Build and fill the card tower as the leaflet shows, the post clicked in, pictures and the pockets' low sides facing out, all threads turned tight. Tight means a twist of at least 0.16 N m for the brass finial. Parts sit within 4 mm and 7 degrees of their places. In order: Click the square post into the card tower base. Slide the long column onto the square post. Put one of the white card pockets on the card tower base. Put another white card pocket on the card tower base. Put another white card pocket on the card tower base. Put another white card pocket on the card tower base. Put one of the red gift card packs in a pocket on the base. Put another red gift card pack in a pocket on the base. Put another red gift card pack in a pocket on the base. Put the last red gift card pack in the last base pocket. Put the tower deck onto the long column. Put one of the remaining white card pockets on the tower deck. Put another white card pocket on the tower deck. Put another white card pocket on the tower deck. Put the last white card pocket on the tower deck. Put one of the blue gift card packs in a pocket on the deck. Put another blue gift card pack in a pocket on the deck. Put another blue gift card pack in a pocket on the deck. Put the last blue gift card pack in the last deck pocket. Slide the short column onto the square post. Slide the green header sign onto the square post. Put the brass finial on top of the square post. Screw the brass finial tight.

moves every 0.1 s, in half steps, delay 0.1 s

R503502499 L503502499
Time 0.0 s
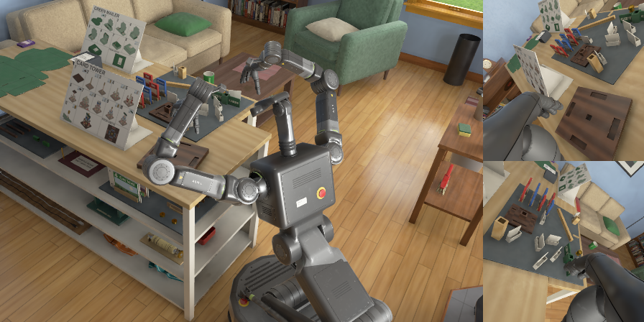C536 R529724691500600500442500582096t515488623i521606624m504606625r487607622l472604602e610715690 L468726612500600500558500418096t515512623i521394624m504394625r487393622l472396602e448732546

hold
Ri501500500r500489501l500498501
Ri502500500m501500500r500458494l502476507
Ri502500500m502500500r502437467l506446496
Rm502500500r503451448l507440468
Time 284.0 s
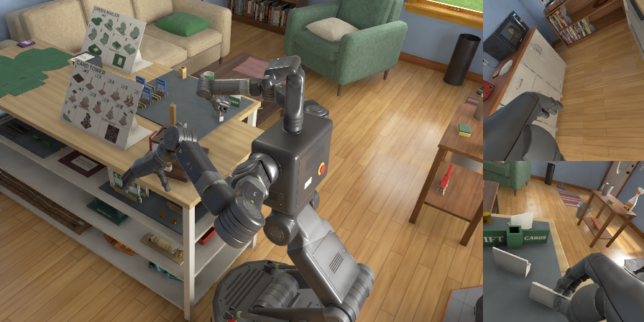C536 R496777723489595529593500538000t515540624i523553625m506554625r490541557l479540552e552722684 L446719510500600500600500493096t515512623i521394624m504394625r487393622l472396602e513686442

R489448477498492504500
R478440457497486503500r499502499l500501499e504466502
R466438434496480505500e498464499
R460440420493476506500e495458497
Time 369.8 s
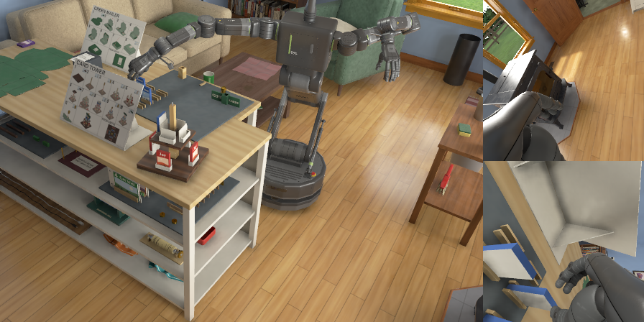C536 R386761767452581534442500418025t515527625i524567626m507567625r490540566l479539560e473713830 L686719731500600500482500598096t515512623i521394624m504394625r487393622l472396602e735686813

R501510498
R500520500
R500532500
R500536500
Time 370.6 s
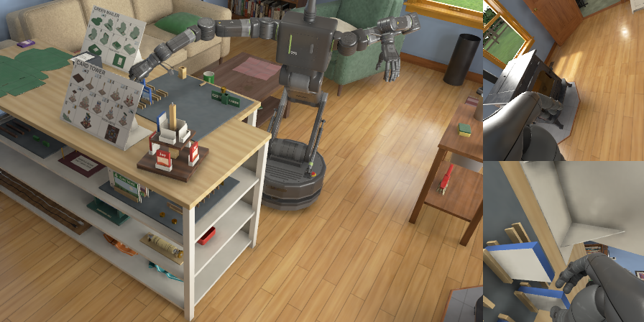C536 R386769767452581534442500418025t515527625i524567626m507567625r490540566l479539560e473716829 L686719731500600500482500598096t515512623i521394624m504394625r487393622l472396602e735686813

R500502500
Rt500504500i500496500m500497500
Rt500506500i500494500m500495500
Rt500506500i500494500m500495500
Rt500506500i500493500m500495500
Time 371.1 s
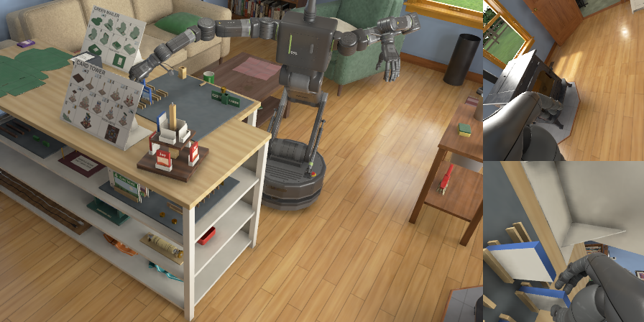C536 R386770767452581534442500419019t515530625i524564626m507564625r490540566l479539560e473717829 L686719731500600500482500598096t515512623i521394624m504394625r487393622l472396602e735686813

Rt500505500i500494500m500495500
Rt500506500i500493500m500495500
Rt500501499i499499499m500495500
Rt501506498i499496498m500499499
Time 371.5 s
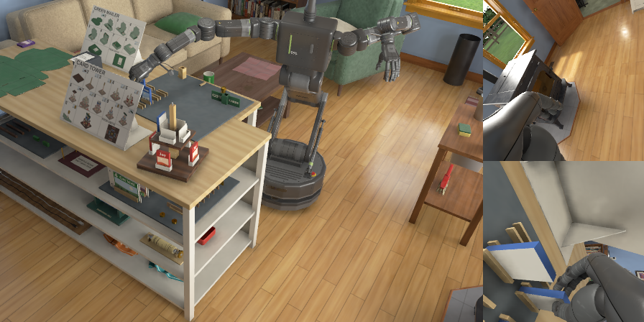C536 R386769767452581534442500418009t515534625i525558627m507558626r490540566l479539560e473716829 L686719731500600500482500598096t515512623i521394624m504394625r487393622l472396602e735686813

Rt501511496i498495498m499498498r500500498l500500498
Rt502515495i499493498m499496497r500500497
Rt501514496l501500497
Ri499492497r500500497
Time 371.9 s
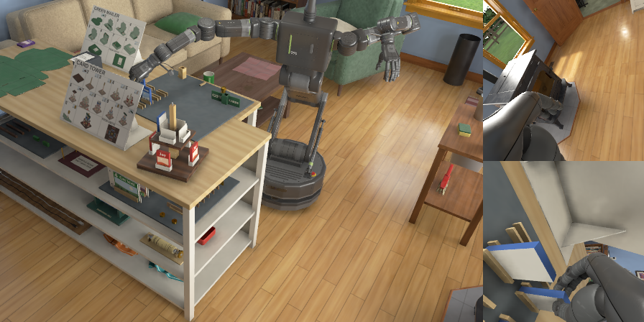C536 R386770767452581534442500418008t515535624i524558626m506558625r490540564l479539558e473717829 L686719731500600500482500598096t515512623i521394624m504394625r487393622l472396602e735686813

Rr500500497l501501497
hold
Rr500501497l500500498
Rl500500498
hold
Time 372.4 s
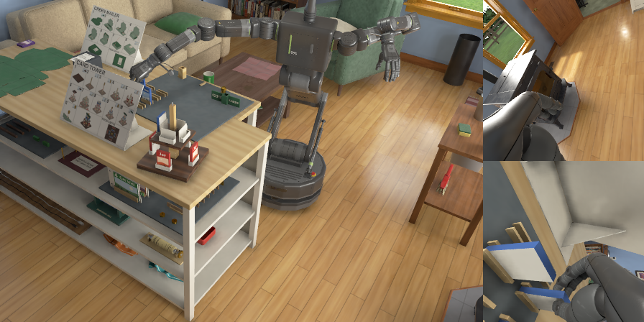C536 R386769767452581534442500419007t515535625i525557626m506558625r490541559l479540554e473717829 L686719731500600500482500598096t515512623i521394624m504394625r487393622l472396602e735686813

Rr500501498l500501498
R500492500
R500476500
R502450501r500501498l500501499
R504424500
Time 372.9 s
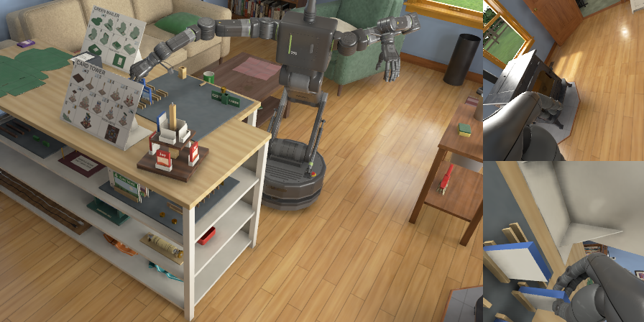C536 R386766767452581534442500419007t515535625i525557626m506558625r490542557l478541552e473716829 L686719731500600500482500598096t515512623i521394624m504394625r487393622l472396602e735686813

R506402501e499460511
R513390501
R522386506
R533388509
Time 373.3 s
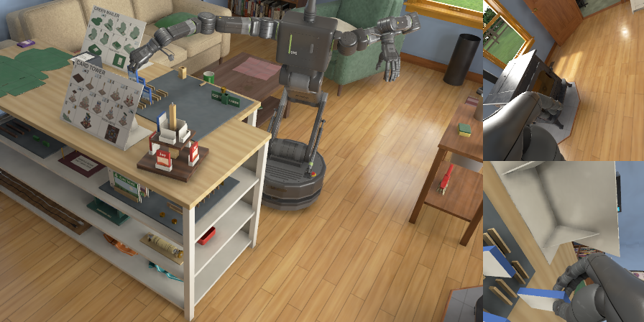C536 R388747767452581534442500418007t514535625i525557626m506558625r490542556l478542551e473709832 L686719731500600500482500598096t515512623i521394624m504394625r487393622l472396602e735686813

R546394515
R562402518
R576424522
R584448523
